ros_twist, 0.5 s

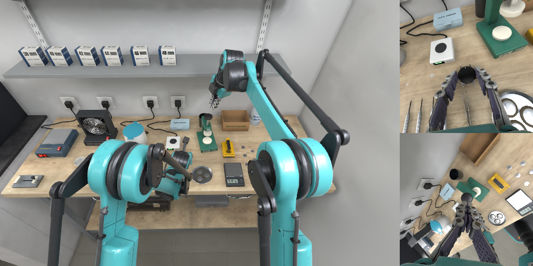R 748 -71 278, 30 18 -94, -82 -46 -35, 0. L 665 64 35, 68 0 -73, 0 -100 0, 45. Camera 58 -2 812, 70 -1 -71, -2 -100 0

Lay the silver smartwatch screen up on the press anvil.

right_twist: {linear: {x: 0.000, y: 0.000, z: 0.000}, angular: {x: 0.00, y: 0.00, z: 0.00}}
right_gripper: {position: 0.000}
left_twist: {linear: {x: 0.058, y: -0.139, z: 0.043}, angular: {x: 0.00, y: -0.01, z: 0.19}}
left_gripper: {position: 0.035}
